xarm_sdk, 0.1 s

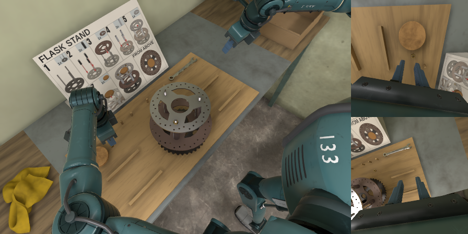R 460 -272 213, 37 -3 -93, -10 -99 -1, 32. L 579 198 77, -1 0 -100, 97 -25 -1, 26. Base. Camera 186 280 724, 38 -37 -85, -74 -67 -3
right.set_servo_cartesian([460.0, -271.8, 212.8, -179.7, -21.8, -6.0])
right.set_gripper_position(251)
left.set_servo_cartesian([578.8, 198.1, 77.3, -179.4, -0.1, 75.4])
left.set_gripper_position(200)
base.move(0.0, 0.0, 0.0)

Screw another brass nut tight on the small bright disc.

right.set_servo_cartesian([460.1, -272.0, 212.7, -179.7, -21.8, -6.0])
left.set_servo_cartesian([585.9, 204.8, 57.6, -179.3, -0.1, 76.8])
base.move(-0.1, 0.2, 0.0)
